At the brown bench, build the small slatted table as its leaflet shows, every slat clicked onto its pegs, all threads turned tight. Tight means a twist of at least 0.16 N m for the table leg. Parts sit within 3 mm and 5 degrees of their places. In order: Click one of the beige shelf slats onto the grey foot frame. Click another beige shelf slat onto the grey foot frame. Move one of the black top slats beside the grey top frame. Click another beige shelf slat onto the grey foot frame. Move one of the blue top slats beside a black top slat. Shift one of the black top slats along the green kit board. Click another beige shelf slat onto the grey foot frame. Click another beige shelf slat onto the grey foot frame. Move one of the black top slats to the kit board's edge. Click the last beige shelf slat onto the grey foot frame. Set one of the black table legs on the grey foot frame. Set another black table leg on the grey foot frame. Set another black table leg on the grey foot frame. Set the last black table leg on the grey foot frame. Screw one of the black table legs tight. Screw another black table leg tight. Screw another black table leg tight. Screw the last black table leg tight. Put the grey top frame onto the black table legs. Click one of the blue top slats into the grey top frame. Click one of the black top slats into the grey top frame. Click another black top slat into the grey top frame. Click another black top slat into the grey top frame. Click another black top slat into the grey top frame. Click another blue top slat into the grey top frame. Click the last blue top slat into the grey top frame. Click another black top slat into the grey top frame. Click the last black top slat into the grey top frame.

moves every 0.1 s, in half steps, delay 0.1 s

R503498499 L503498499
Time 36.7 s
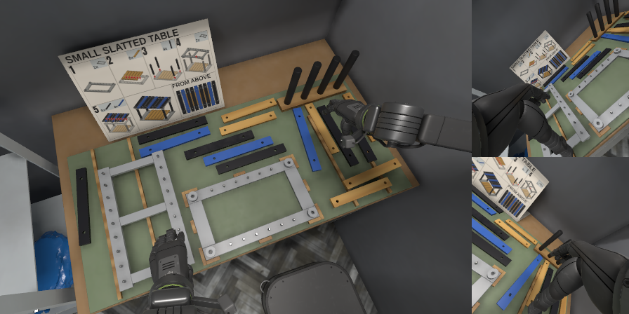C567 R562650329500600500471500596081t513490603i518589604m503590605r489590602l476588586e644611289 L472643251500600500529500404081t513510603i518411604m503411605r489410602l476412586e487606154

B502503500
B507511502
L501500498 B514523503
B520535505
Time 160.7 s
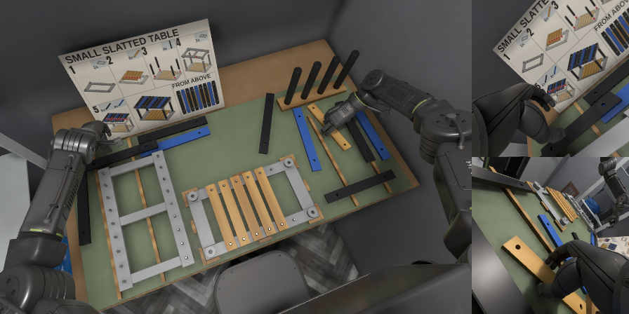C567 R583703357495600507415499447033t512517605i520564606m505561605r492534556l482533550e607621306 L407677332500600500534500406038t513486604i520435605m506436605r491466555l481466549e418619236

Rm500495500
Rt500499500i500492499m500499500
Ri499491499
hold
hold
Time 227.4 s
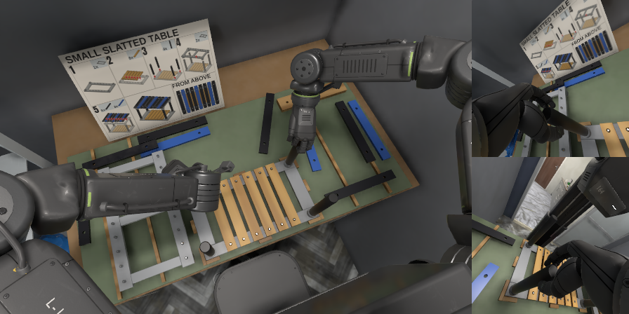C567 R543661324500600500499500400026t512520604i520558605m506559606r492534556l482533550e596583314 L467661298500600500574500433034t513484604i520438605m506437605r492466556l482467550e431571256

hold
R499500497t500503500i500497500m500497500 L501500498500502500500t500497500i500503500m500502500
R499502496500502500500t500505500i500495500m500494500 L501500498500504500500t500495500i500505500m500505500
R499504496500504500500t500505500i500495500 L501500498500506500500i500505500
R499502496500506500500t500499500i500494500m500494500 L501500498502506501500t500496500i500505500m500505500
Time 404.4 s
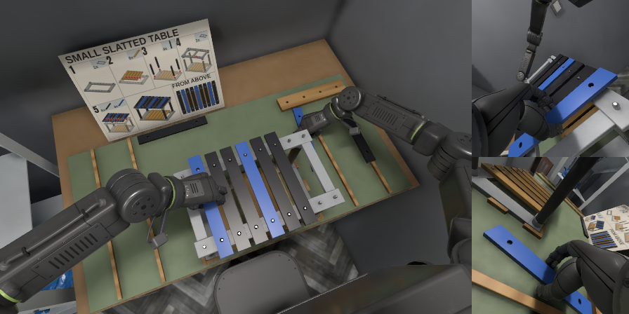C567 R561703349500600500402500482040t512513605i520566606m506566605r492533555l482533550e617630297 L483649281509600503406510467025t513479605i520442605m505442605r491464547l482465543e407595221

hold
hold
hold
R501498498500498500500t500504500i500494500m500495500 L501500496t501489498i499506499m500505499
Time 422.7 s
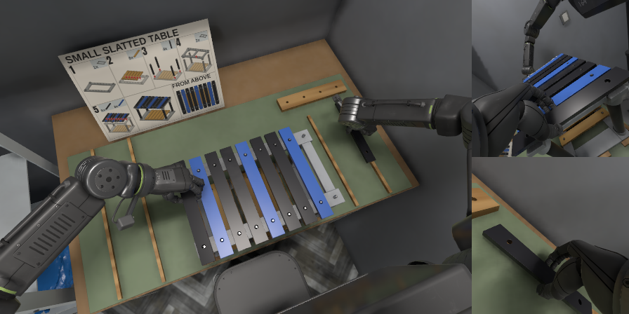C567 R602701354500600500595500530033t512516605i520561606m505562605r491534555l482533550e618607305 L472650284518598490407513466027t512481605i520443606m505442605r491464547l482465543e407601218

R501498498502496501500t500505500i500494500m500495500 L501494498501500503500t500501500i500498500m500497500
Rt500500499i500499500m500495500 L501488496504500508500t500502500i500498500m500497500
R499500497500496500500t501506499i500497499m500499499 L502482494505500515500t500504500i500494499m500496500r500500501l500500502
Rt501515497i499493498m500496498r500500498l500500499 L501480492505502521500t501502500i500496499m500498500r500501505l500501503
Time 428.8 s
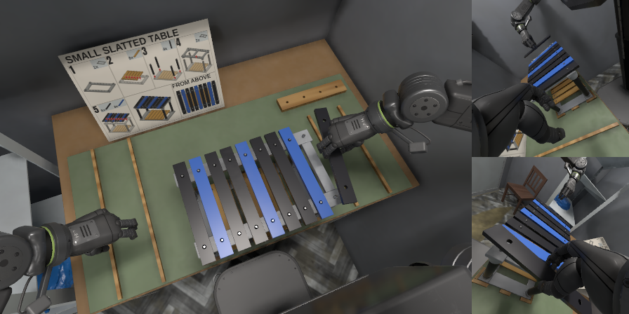C567 R554641307500600500402500481025t513520604i520557606m505557605r492535547l482534543e645591283 L440639260500600500414499448040t513487605i520435605m506434605r491467556l482467550e410593177

R475530480500474500500 L492496493502498501500e501502492
R489524490500486500500t503521494i498487496m499489495r500501499l500501499 Le501500496
L499498496
L503500497500500500500
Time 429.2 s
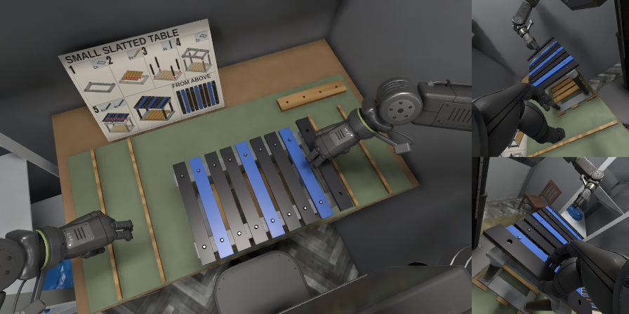C567 R550646304500600500406500466025t513520604i520557606m505557605r492535547l482535543e639589290 L438638259500600500415500447040t513487605i520435605m506434605r491467556l482467550e411594175

L503500499
R501500498
Rm500491497
hold
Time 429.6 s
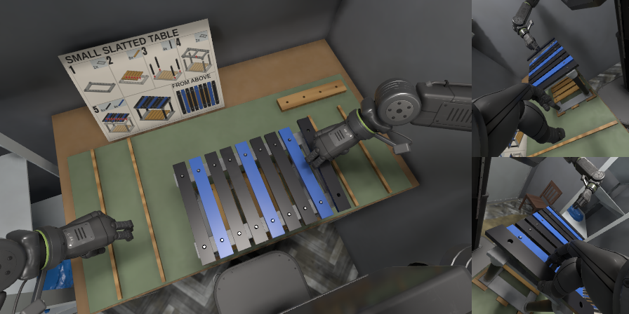C567 R550646304500600500406500466025t513519605i519557605m505556604r492536547l482535542e639589290 L438638259500600500415500447040t513487605i520435605m506434605r491467556l482467550e411593175

hold
R503500497
R506500496
hold
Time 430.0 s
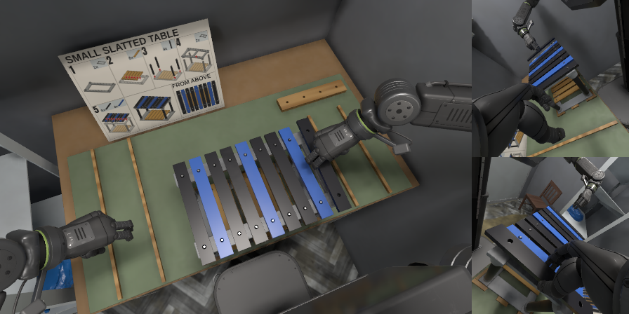C567 R550646304500600500406500466025t513519605i520557605m505557605r492536547l482535542e639589290 L438638259500600500415500447040t513487605i520435605m506434605r491467556l482467550e411593175

R503498497t501522494
hold
hold
R497504501497496501500
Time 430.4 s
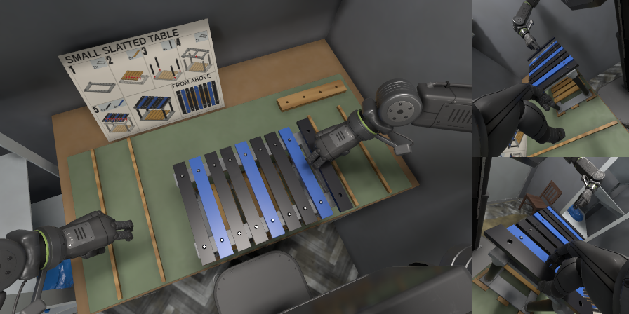C567 R550646304500600500406500466025t513519605i520557605m505557605r492536547l482535542e639589290 L438638259500600500415500447040t513487605i520435605m506434605r491467556l482467550e411593175

R497510503497494501500
R497512503497494501500
R499510502499496502500
R503508499498498506500
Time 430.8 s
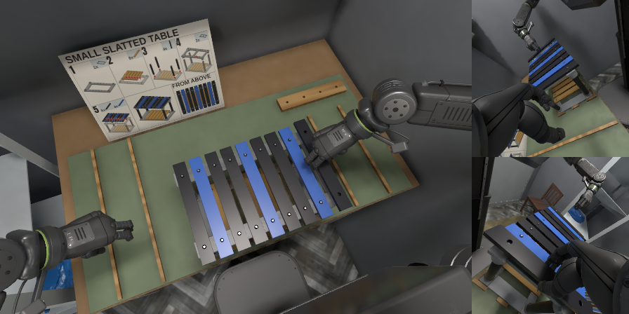C567 R549648305500600498407499463025t513519605i520557605m505557605r492536547l482535542e638589291 L438638259500600500415500447040t513487605i520435605m506434605r491467556l482467550e411593175

R505508498497500509500
R505510498495500515500
R504508499493500519500
R504506499
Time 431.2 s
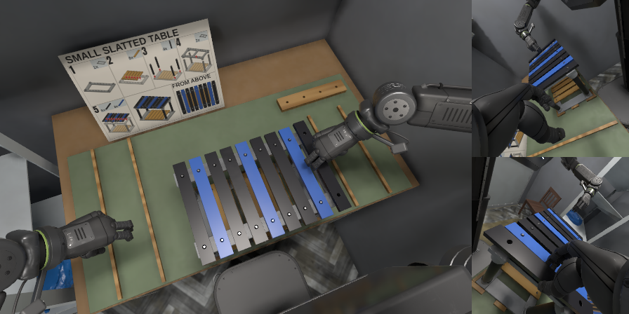C567 R549649304494600496407493463025t513519605i519557605m505557605r492536547l482535542e639591290 L438638259500600500415500447040t513487605i520435605m506434605r491467556l482467550e411593175

hold
hold
R501498498
hold
Rt500522493
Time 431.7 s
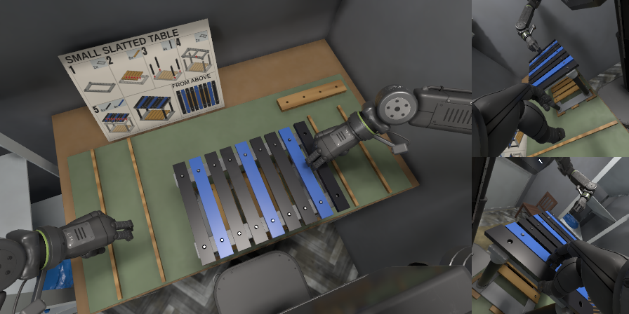C567 R550650305489599494408488463025t513519605i519557605m505557605r492536547l482535542e640592289 L438638259500600500415500447040t513487605i520435605m506434605r491467556l482467550e411593175

R501500498t500511498i500494499m500495499
Rt501500500i500499500m500499500
Rt500499500i500501500m500501500
Rt500499500i500502500m500502500
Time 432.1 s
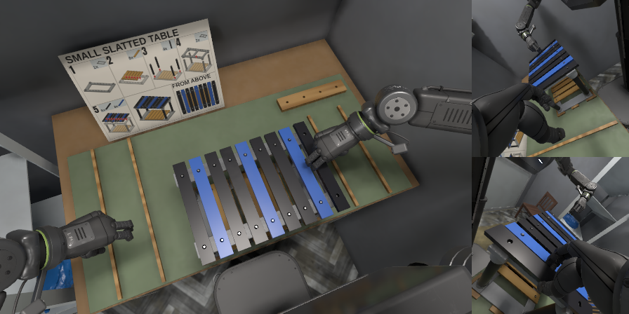C567 R549650305489599494408488463027t513518605i520558606m505557605r492536547l482535542e640592289 L438638259500600500415500447040t513487605i520435605m506434605r491467556l482467550e411593175

R503494499t500499500i500502500m500502500
R503488499503500497500t500498500i500503500m500503500
R503482499505502491500t500496500i500504500m500504500r500500501l500499503
R501478496507502486500t500498500r500499505l500499502
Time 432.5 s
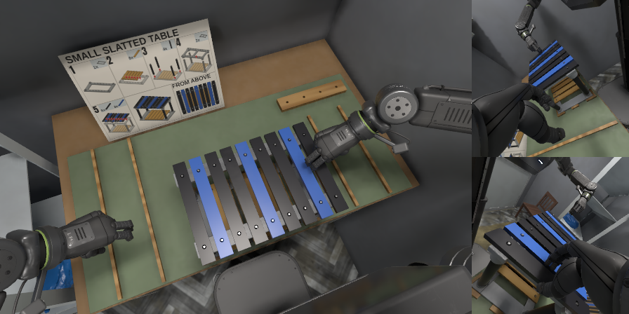C567 R550649305490599495408489463032t513516605i520561606m505560605r492536547l482535543e640592289 L438638259500600500415500447040t513487605i520435605m506434605r491467556l482467550e411593175

R507480498509504482500m500502500r500499504l501498505
R516486502510504478500m500501500r500499506l500500503
R523496506510504478500l500500503
R527502508509504480500r500499504
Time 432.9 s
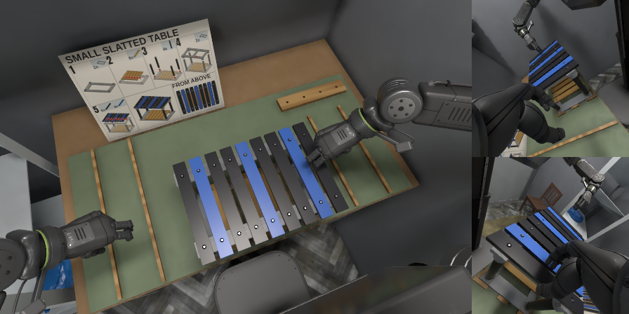C567 R551646305501600500407501464036t513514605i520563606m505563605r492534553l482534547e640590289 L438639259500600500415500447040t513487605i520435605m506434605r491467556l482467550e411593175

R523508506505502485500l501499502
R516512504503502491500
R508516501
R503520499l500500501
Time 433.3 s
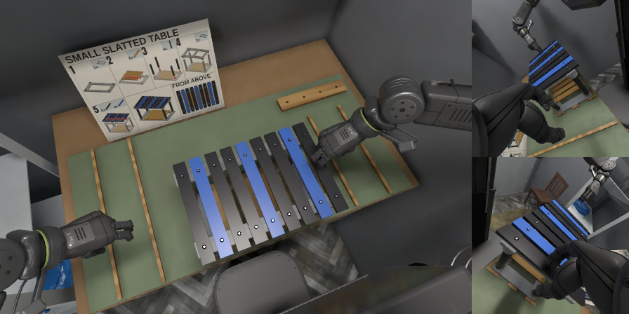C567 R555648307509600503406509466036t513514605i520563606m505563605r492533556l482533549e640590289 L438638259500600500415500447040t513487605i520435605m506434605r491467556l482467550e411593175

R501520496
R503524499i500501500
R504524499
Ri501504501m500503501
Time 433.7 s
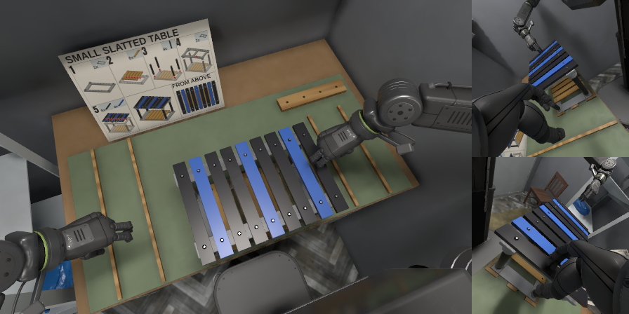C567 R554649306508600503406509466034t513514605i519560604m505561604r492533556l482533550e640590289 L438639258500600500415500447040t513487605i520435605m506434605r491467556l482467550e411593176

Ri501505501m500504501
Ri501506502m501505502
Ri501507502m501506502
Ri501508502
R508516501t500499499i501510502m500509502
R508500501i501511502m500510502
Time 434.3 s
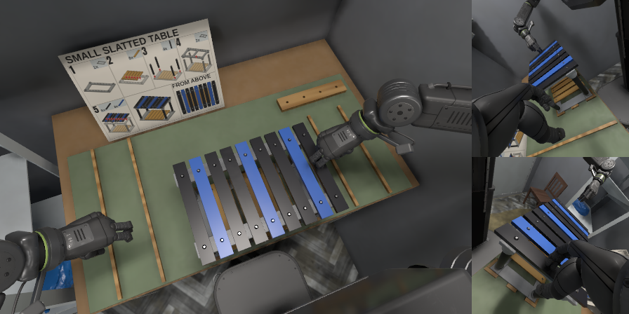C567 R554649306507600503406508466034t513514605i520561604m505561604r492533556l482533550e640590289 L438639259500600500415500447040t513487605i520435605m506434605r491467556l482467550e410593176

R515482501i501512502m500510502
R538470507500504500500i501511502m501509502
R566460511499510504500m501504501
R601460516497518508500i500496499m500497499
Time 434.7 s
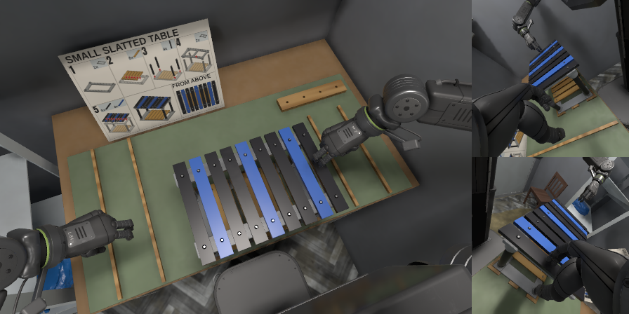C567 R558646308508600503406509467046t513514604i521573606m506571606r492533556l482533550e641590287 L438639259500600500415500447040t513487605i520435605m506434605r491467556l482467550e411594176

R625466520498522510500i499493499m499495499
R632472525498524510500m499495499
R625478524498522510500
R601484522497516508500i500499500m500499500e524528428 L500500500
